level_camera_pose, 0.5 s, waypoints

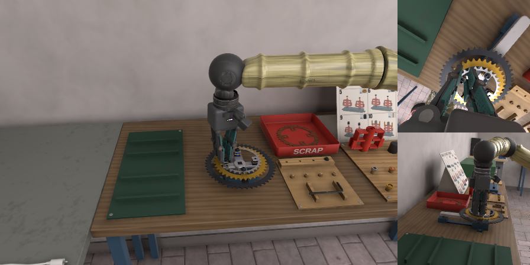R 60 463 615, -1 100 0, 94 1 34, 15. Camera 558, -1 55 84, 100 2 0
R515616404499600500594501534015

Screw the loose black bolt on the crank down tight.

R513616402499600500562501579000
